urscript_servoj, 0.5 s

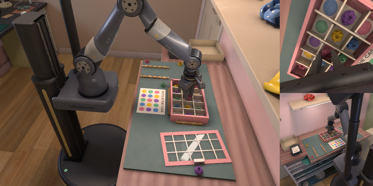R joints 5 42 83 7 51 36, 557 -24 63, 8 9 -99, -71 -70 -12, 28. Torso joints 500. Base. Camera 391 -794 734, -8 75 -66, 99 10 0
servoj([0.0911, 0.7407, 1.4470, 0.1208, 0.8840, 0.6271])
rq_move(190)
set_torso([0.500])
set_base([0.000, 0.000, 0.0000])

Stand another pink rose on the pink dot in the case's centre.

servoj([0.0889, 0.7565, 1.4494, 0.0931, 0.8827, 0.6450])
rq_move(197)
